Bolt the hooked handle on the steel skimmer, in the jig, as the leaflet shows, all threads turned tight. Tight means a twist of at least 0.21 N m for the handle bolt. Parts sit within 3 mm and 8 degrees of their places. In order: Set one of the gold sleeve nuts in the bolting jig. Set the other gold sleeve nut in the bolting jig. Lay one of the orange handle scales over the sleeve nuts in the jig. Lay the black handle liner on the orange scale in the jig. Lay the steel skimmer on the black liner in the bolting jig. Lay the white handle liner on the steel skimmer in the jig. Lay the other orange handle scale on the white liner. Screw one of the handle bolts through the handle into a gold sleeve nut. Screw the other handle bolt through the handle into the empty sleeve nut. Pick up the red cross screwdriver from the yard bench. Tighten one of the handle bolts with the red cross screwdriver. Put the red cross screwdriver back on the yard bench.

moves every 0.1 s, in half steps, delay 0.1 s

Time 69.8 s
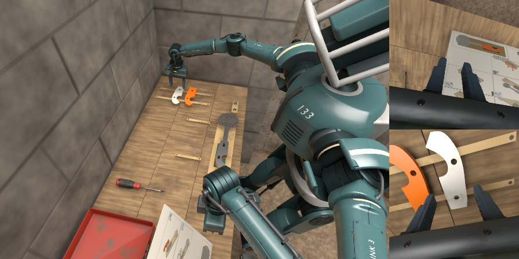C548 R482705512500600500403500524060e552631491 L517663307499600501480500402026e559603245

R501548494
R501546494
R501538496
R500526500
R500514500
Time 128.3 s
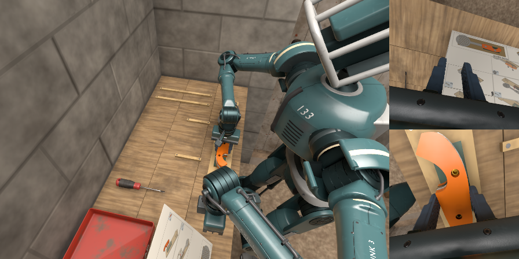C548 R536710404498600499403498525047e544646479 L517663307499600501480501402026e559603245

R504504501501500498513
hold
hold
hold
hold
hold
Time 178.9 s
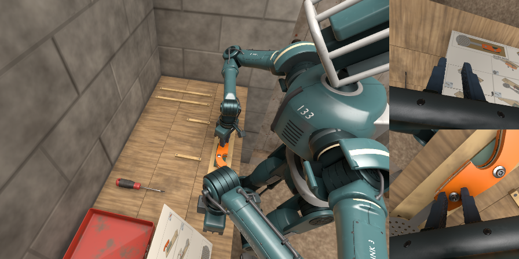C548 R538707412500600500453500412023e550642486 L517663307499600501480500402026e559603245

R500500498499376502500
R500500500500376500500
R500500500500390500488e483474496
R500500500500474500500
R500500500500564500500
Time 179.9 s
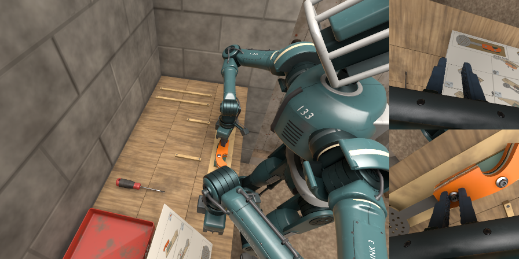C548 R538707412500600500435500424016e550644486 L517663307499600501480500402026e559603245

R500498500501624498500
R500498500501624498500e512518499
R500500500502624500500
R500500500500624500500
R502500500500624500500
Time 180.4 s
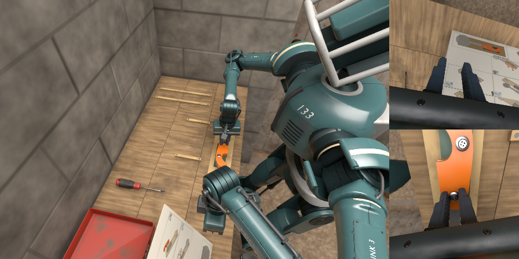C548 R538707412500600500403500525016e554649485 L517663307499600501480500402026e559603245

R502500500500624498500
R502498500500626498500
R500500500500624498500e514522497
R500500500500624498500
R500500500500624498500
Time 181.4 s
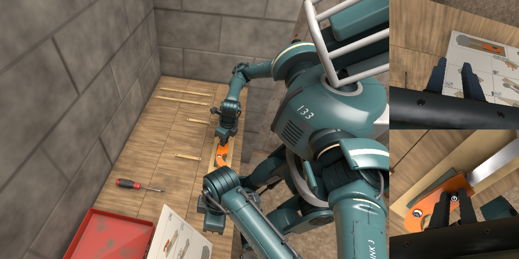C548 R538707412500600500578500563016e564664482 L517663307499600501480500402026e559603245

R500500500500624500500e521528487
R500500500500616500500
R500500500500574500500
R500500500500530500500
hold
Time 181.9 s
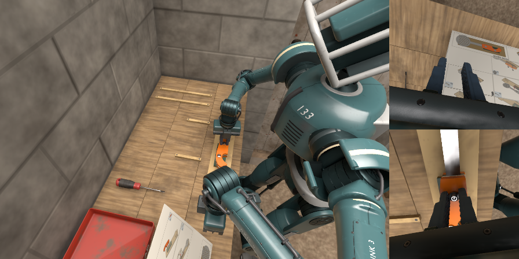C548 R538708412500600500599500490016e569669479 L517663307499600501480500402026e559603245

hold
R500500500500450500510
R500500500500402500507
R500500500500378500500
R500500500498376500500
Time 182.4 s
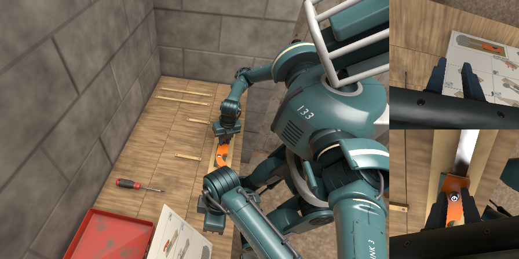C548 R538707412500600500590500543023e565665481 L517663307499600501480500402026e559603245

R500500500498376500500
R500500500500376500500
R500500500500374502500
R500500500499376502500
R500500500498376500500
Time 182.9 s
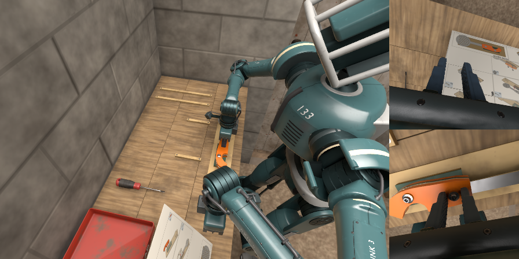C548 R538707412500600500501500600023e560658484 L517663307499600501480500402026e559603245

R500500498498376500500e479468507
R500500500500374500500
R500500500500376502500
R500500500498376500500
R500498500498376500500
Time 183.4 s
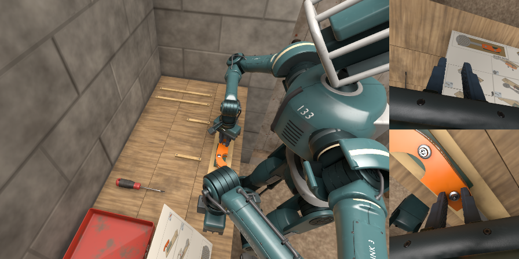C548 R538707412500600500411500545023e555651485 L517663307499600501480500402026e559603245

R500498498498376500500
R501500498498376500500
R500500500499376502500e484472500
R500500500500376502500
R500500500500376502500
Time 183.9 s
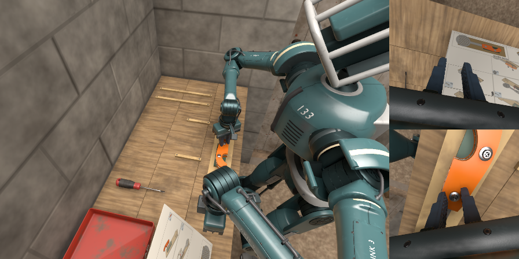C548 R538707412500600500419500441023e551644486 L517663307499600501480500402026e559603245

R500500498500374500500
R500500500498376500500
R500500500498376500500
R500500500500376500500
R500498500500392500488
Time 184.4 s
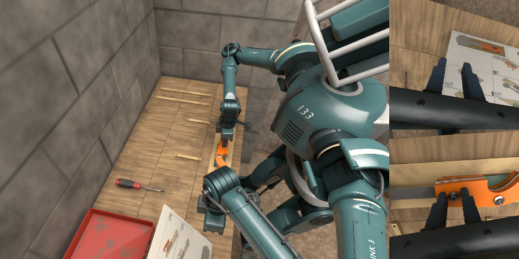C548 R538707412500600500518500402023e547638485 L517663307499600501480500402026e559603245

R500500500500476500500e496492499
R500500500500564500500
R501500498500614500500
R502500500500626498500
R500500500500626498494
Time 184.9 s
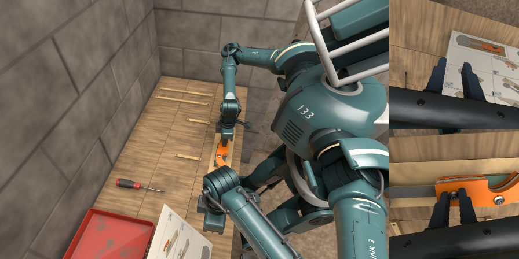C548 R537707412500600500475500403016e549641485 L517663307499600501480500402026e559603245

R500500500500628498500
R500500500502626500500e510520500
R502500500502626500500
R502500500501626498500
R502500500500626498500
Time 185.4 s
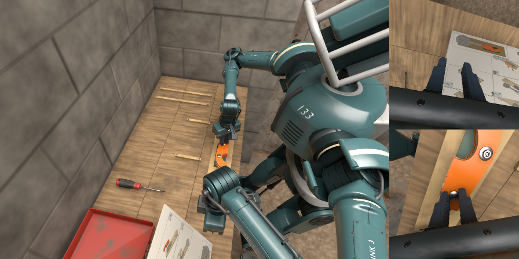C548 R538707412500600500402500481016e552647486 L517663307499600501480500402026e559603245

R500500500500624498500
R500500500501624498500
R500500500501624498500
R500500500502624500500
R500500500500626500500e516522496
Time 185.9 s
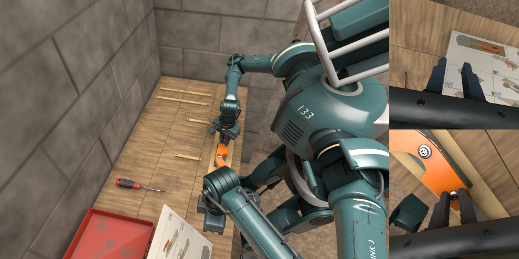C548 R538707412500600500439500579016e557654485 L517663307499600501480500402026e559603245

R500500500500624498500
R500500500500624498500
R500500500500624500500
R500500500500624500500
R500500500500626498500
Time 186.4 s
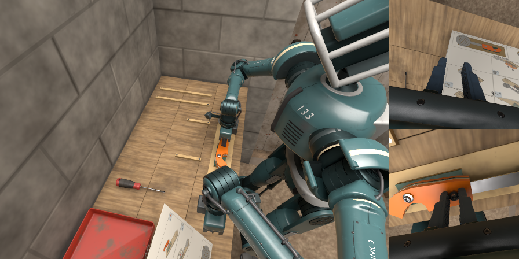C548 R538707412500600500543500590016e562660483 L517663307499600501480500402026e559603245

R500500500500624498500
R500500500502624500500
R500500500502624500500e521528485
R500500500500616498500
R500500500500574500500
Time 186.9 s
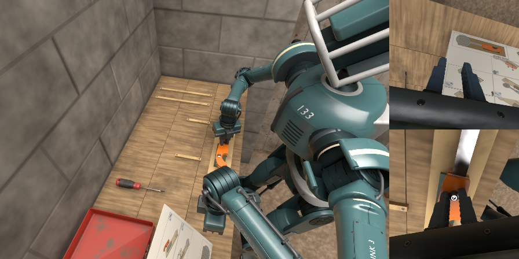C548 R538707412500600500600500503016e568668480 L517663307499600501480500402026e559603245

R500500500500530500500
hold
hold
R500500500500450500510
R500500500500402500507
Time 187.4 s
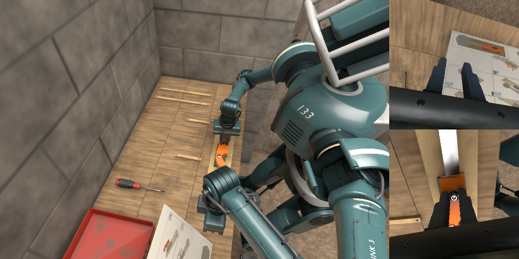C548 R538707412500600500600500502016e568668480 L517663307499600501480500402026e559603245

R500500500500378500500
R500500500498376500500
R500500500499376502500
R500500500499376502500
R500500500500376500500
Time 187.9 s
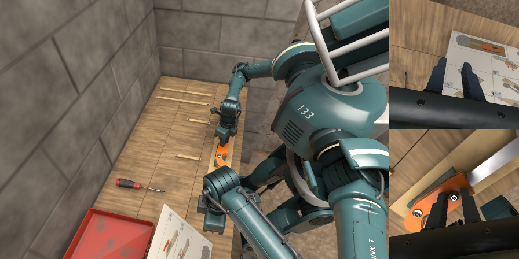C548 R538707412500600500544500590023e562660483 L517663307499600501480500402026e559603245

R500500500500376500500
R500500500498378500500
R502498500498376500500e477468508
R500500500499376502500
R500500498499374502500
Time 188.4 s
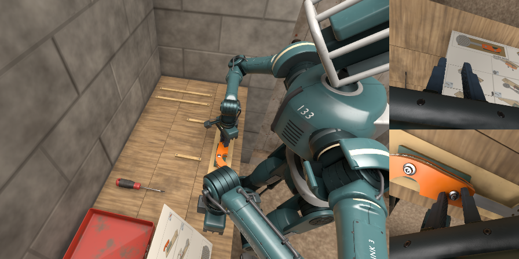C548 R538707412500600500439500579023e556653485 L517663307499600501480500402026e559603245

R500500498500376500500
R500500500500376500500
R500500500498376500500
R500498500498376500500
R500498500499376502500e484472500
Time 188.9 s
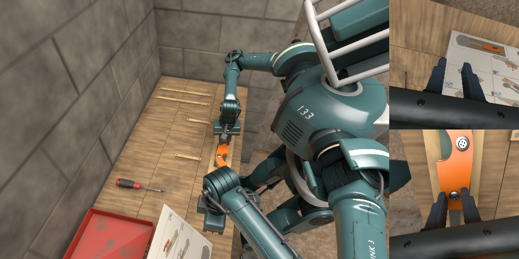C548 R538707412500600500402500481023e553647486 L517663307499600501480500402026e559603245

R500500500499376502500
R500500500500376500500
R500500500500376500500
R500500500498374500500
R502500500498376500500
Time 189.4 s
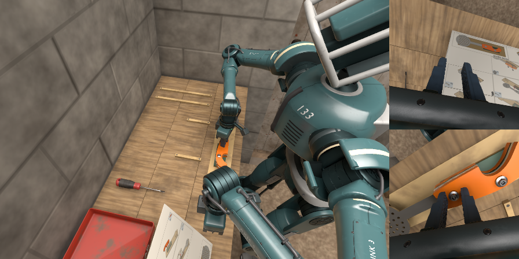C548 R538707412500600500474500404023e549641486 L517663307499600501480500402026e559603245

R500500500499376502500e485472497
R500500498499392502488
R500500500500474500500
R500500500501564498500
R502500500501616498500
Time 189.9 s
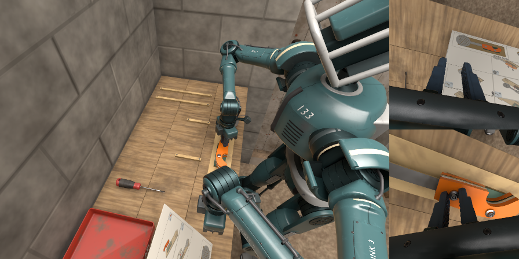C548 R537707412500600500518500402016e547638485 L517663307499600501480500402026e559603245

R502500500502624500500
R502500500500626500494
R500500500500624498500
R500500500500626498500e513520501
R500500500501626498500
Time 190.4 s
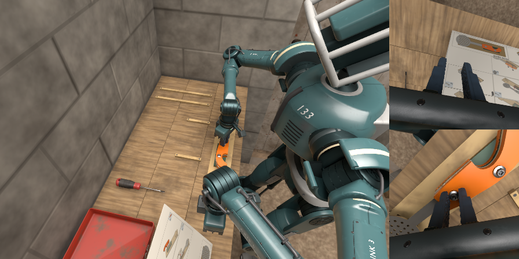C548 R537707412500600500420500440016e551644486 L517663307499600501480500402026e559603245

R502500500502624500500
R502500500502624500500
R500500500500624498500
R500500500500624498500
R500500500500624498500
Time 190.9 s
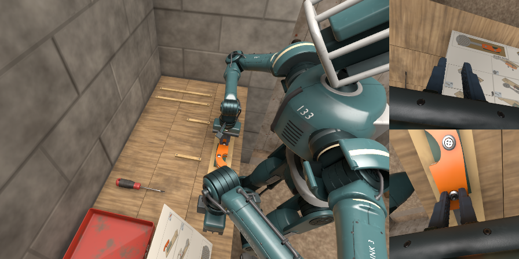C548 R538707412500600500411500545016e555651486 L517663307499600501480500402026e559603245

R500500498502624500500
R500500498501626498500e513522495
R500500500500626498500
R500500500500626500500
R500500500500624500500
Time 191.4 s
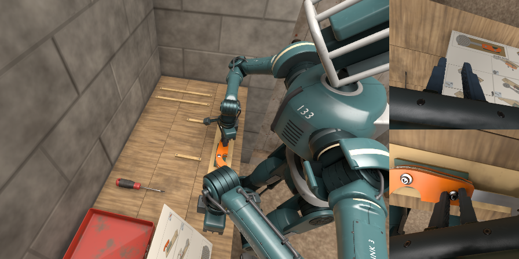C548 R538707412500600500500500600016e559657484 L517663307499600501480500402026e559603245

R500500500500624500500
R500500500501624498500
R500500500501626498500
R500500500500624500500
R500500500500624500500e522526489
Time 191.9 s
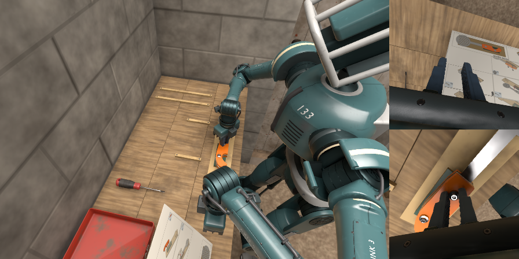C548 R538707412500600500590500544016e565665481 L517663307499600501480500402026e559603245

R500500500500616500510
R499500502501576498500
R500500500500530500500
R500500500500506500500
hold
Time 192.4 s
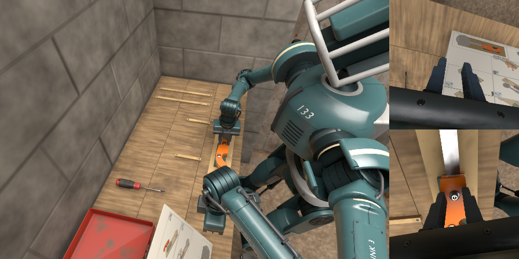C548 R538707412500600500599500490026e568669479 L517663307499600501480500402026e559603245

hold
R500496500
R500490500500496500500
R500484500500476500500
R500482500500452500500
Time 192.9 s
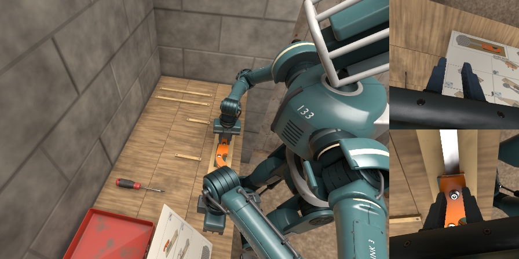C548 R538706412500600500600500496026e567668480 L517663307499600501480500402026e559603245

R500480500500420500500
R500478500500398500503
R500474500500386502500
R500470500499384502505
R500468500498384500500
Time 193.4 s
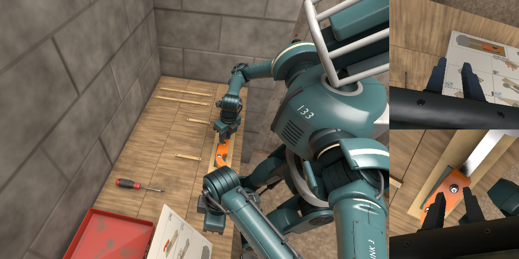C548 R538699412500600500567500574034e560660482 L517663307499600501480500402026e559603245

R500466500500384500504
R500466500500382500500
R500466500500382500505
R500466500500384500500
R500466500498382500504
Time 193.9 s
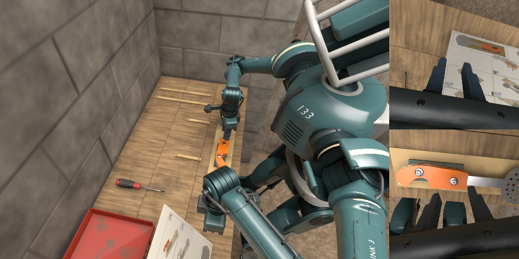C548 R538690412500600500469500595043e554651484 L517663307499600501480500402026e559603245

R500466500498384500500
R500468500499384502504
R500472500500384502500
R500476500500384500500
R500478500500382500500
